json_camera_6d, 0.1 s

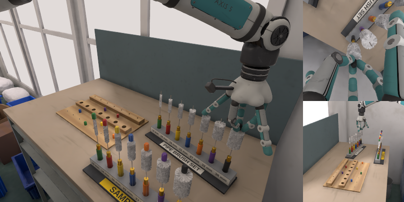R 250 73 514, 0 88 47, 86 -24 45, 6, tips 0 -9 145, 101 -33 139, 7 10 145, -9 9 146, -100 -33 140. Base. Camera 517, 2 -88 -47
{"arm": {"position": [0.250, 0.073, 0.514], "rotation": [-0.507, -0.404, 0.762, 0.862, -0.238, 0.448], "gripper": 0.006, "thumb": [0.000, -0.009, 0.145], "index": [0.101, -0.033, 0.139], "middle": [0.007, 0.010, 0.145], "ring": [-0.009, 0.009, 0.146], "little": [-0.100, -0.033, 0.140]}, "base": [0.000, 0.000, 0.000]}

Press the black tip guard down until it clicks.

{"arm": {"position": [0.249, 0.073, 0.514], "rotation": [-0.507, -0.406, 0.760, 0.862, -0.229, 0.452], "gripper": 0.008, "thumb": [0.000, 0.015, 0.128], "index": [0.100, -0.033, 0.140], "middle": [-0.006, -0.008, 0.131], "ring": [0.007, -0.009, 0.130], "little": [-0.100, -0.033, 0.140]}, "base": [0.000, 0.000, 0.000]}
